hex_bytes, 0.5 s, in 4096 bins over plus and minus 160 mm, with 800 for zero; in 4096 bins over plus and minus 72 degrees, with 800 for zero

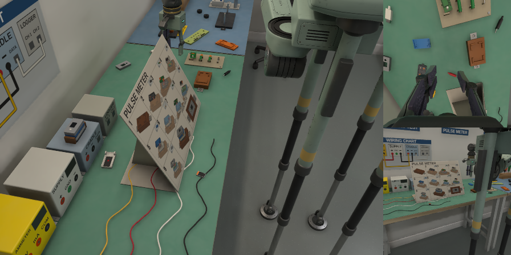R -63 649 1150, 1 100 -1, 90 -2 -43, 47. Base. Camera 1550, 1 68 73, 100 -1 0

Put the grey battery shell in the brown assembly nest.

5E3396AC580880193D9BF800800800
